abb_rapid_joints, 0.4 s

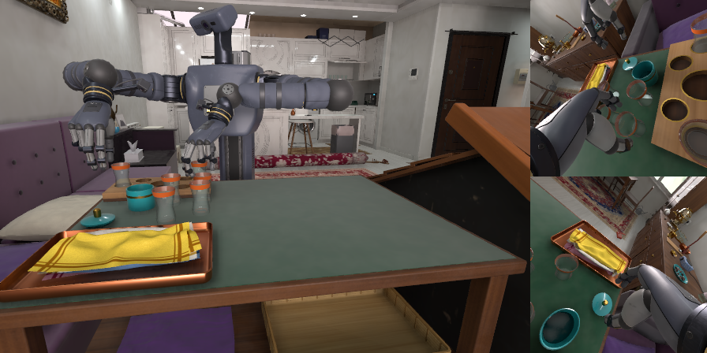R joints 96 33 -96 87 73 -57 40, 649 -99 147, 0 0 -100, 93 36 0, 64, tips 15 7 125, 24 87 126, 7 87 125, -10 40 66, -21 39 59. L joints 84 42 -89 121 54 -68 59, 495 73 98, 0 0 -100, -90 43 0, 64, tips 15 -8 124, 24 -87 126, 6 -86 126, -10 -41 66, -21 -40 59. Torso joints 577. Base. Camera 1235 387 286, -95 -17 -26, -18 98 0
T_ROB_R: MoveAbsJ [96.3,33.0,-95.9,86.7,73.1,-57.4,39.5], vmax, fine, tool0;
T_ROB_R: g_MoveTo 64.1;
T_ROB_R: Set_thumb [14.9,7.5,124.5];
T_ROB_R: Set_index [24.0,86.6,125.7];
T_ROB_R: Set_middle [6.6,86.6,125.4];
T_ROB_R: Set_ring [-9.8,40.1,66.1];
T_ROB_R: Set_little [-21.0,39.5,59.0];
T_ROB_L: MoveAbsJ [84.3,42.1,-89.2,120.8,53.8,-68.4,59.2], vmax, fine, tool0;
T_ROB_L: g_MoveTo 64.0;
T_ROB_L: Set_thumb [15.3,-7.5,123.9];
T_ROB_L: Set_index [24.2,-86.6,125.8];
T_ROB_L: Set_middle [6.2,-86.4,125.6];
T_ROB_L: Set_ring [-10.0,-40.6,66.3];
T_ROB_L: Set_little [-21.2,-39.5,58.9];
Set_torso [577.2];
Set_base [0.0,0.0,0.0];

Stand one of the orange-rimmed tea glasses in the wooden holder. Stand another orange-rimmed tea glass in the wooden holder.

T_ROB_R: MoveAbsJ [95.8,30.7,-95.4,83.0,73.6,-57.1,38.0], vmax, fine, tool0;
T_ROB_R: Set_thumb [14.8,7.6,124.5];
T_ROB_R: Set_index [24.0,86.8,125.7];
T_ROB_R: Set_middle [6.7,86.8,125.4];
T_ROB_R: Set_ring [-9.8,40.1,65.6];
T_ROB_R: Set_little [-21.5,39.4,58.4];
T_ROB_L: MoveAbsJ [81.4,42.1,-90.4,120.3,50.0,-66.9,60.0], vmax, fine, tool0;
T_ROB_L: g_MoveTo 64.5;
T_ROB_L: Set_thumb [15.4,-6.8,124.4];
T_ROB_L: Set_index [24.2,-86.8,125.8];
T_ROB_L: Set_middle [6.2,-86.5,125.6];
T_ROB_L: Set_ring [-10.0,-40.6,66.4];
T_ROB_L: Set_little [-20.9,-39.6,59.0];
Set_base [0.1,0.0,0.0];
